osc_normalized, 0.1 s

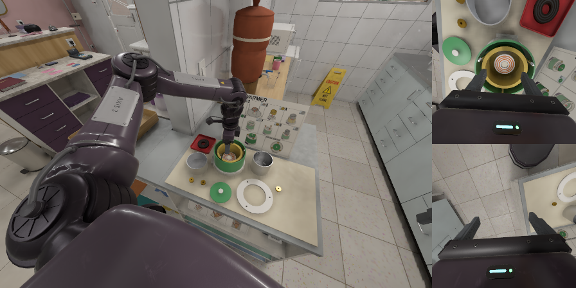R 459 -354 335, 0 0 -100, 0 100 0, 110. L 545 253 161, 0 0 -100, 92 40 0, 77. Base. Head 34 48. Camera 123 42 691, 55 37 -74, 55 -83 0

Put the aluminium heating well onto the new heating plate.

[0.000, 0.000, 0.000, 0.000, 0.000, 0.000, -1.00, -0.088, 0.091, 0.000, 0.000, 0.000, 0.000, -0.30, 0.000, 0.000, 0.000, 0.000, 0.000]
